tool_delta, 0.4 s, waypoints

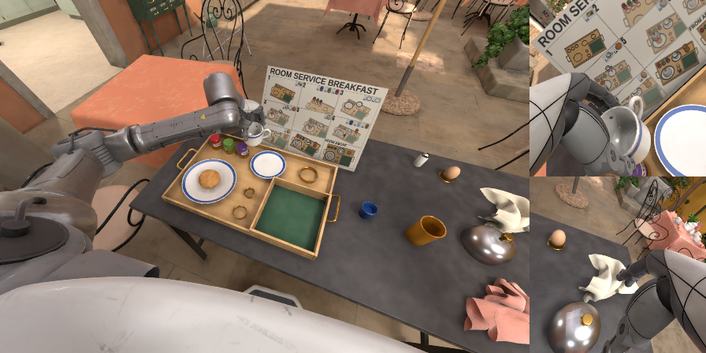R 667 451 179, 0 100 -1, 77 0 64, 104, tips 9 -10 133, 26 112 135, 7 113 135, -11 43 72. L -42 500 556, -1 100 0, -54 0 -84, 65, tips 12 -11 134, 26 -92 136, 7 -92 135, -11 -46 61. Base. Head 14 54. Camera 1458, 0 81 58, 100 0 0

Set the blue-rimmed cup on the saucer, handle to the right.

R500500500t500500500i500501500m500500500r500500500 L564520506499501545485t502472496i499513499m499514497r500500500 B500500500
